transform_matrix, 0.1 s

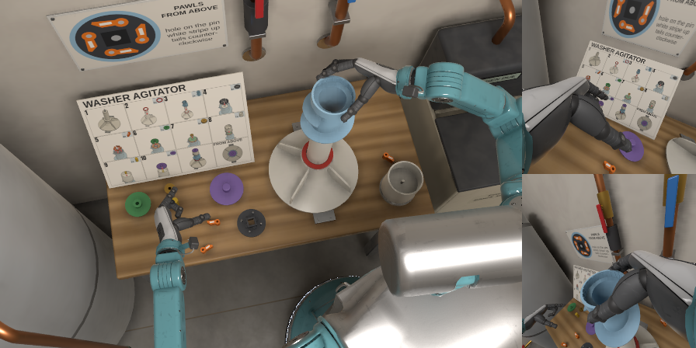R 486 -96 466, 7 83 -56, 100 -8 1, 87, tips 14 -4 125, 21 99 125, 4 98 125. L 524 269 190, 28 -77 -57, -94 -33 0, 64, tips 15 7 124, 15 -100 125, 6 -44 74. Base. Camera 109 316 1541, 27 -17 -95, -52 -86 0
right matrix: 0.041 0.997 0.071 0.486 0.555 -0.081 0.828 -0.096 0.831 0.006 -0.557 0.466; gripper: 0.087; thumb: 0.014 -0.004 0.125; index: 0.021 0.099 0.125; middle: 0.004 0.098 0.125
left matrix: 0.191 -0.942 0.275 0.524 -0.540 -0.335 -0.773 0.269 0.820 -0.001 -0.572 0.190; gripper: 0.064; thumb: 0.015 0.007 0.124; index: 0.015 -0.100 0.125; middle: 0.006 -0.044 0.074
base: 0.000 0.000 0.000

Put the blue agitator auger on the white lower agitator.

right matrix: 0.040 0.997 0.071 0.486 0.555 -0.081 0.828 -0.096 0.831 0.006 -0.557 0.452; gripper: 0.072; thumb: 0.015 0.018 0.127; index: 0.020 0.083 0.127; middle: 0.004 0.089 0.125
left matrix: 0.190 -0.942 0.275 0.524 -0.539 -0.335 -0.773 0.269 0.820 -0.001 -0.572 0.190; index: 0.015 -0.101 0.125
